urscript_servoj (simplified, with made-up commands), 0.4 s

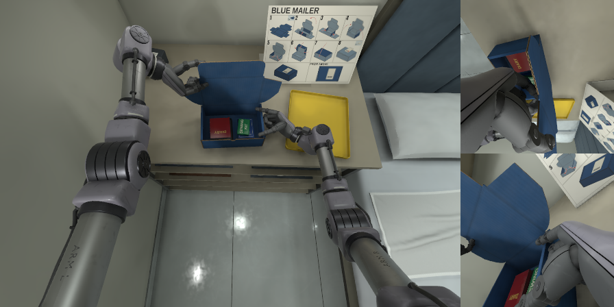R joints 19 16 64 102 -54 -1, 599 -184 880, 10 99 -7, 99 -11 -9, 71, tips 16 -12 123, 26 105 125, 5 43 74, -11 40 66, -27 37 59. L joints 67 -6 32 49 -93 124, 704 6 1052, 21 -98 -8, 35 0 94, 40, tips 15 -8 124, 24 -84 126, 5 -43 74, -11 -40 66, -27 -38 59. Torso joints 489. Base. Head -9 69. Camera 216 -8 1576, 36 -5 -93, -15 -99 0
right: servoj([0.3397, 0.2813, 1.1152, 1.7750, -0.9378, -0.0135])
right: rq_move(67)
right: set_thumb([0.016, -0.012, 0.123])
right: set_index([0.026, 0.105, 0.125])
right: set_middle([0.005, 0.043, 0.074])
right: set_ring([-0.011, 0.040, 0.066])
right: set_little([-0.027, 0.037, 0.059])
left: servoj([1.1619, -0.1098, 0.5525, 0.8531, -1.6306, 2.1569])
left: rq_move(148)
left: set_thumb([0.015, -0.008, 0.124])
left: set_index([0.024, -0.084, 0.126])
left: set_middle([0.005, -0.043, 0.074])
left: set_ring([-0.011, -0.040, 0.066])
left: set_little([-0.027, -0.038, 0.059])
set_torso([0.489])
set_base([0.000, 0.000, 0.0000])
set_head([-0.1504, 1.2000])

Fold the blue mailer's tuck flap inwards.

right: servoj([0.3386, 0.2806, 1.1099, 1.7738, -0.9393, -0.0122])
right: rq_move(66)
right: set_thumb([0.012, -0.012, 0.123])
right: set_index([0.026, 0.107, 0.124])
right: set_little([-0.027, 0.038, 0.059])
left: servoj([0.9673, -0.1102, 0.8876, 0.8420, -1.6241, 2.0022])
left: rq_move(151)
left: set_thumb([0.014, -0.009, 0.124])
left: set_ring([-0.012, -0.040, 0.066])
set_head([-0.1486, 1.2000])
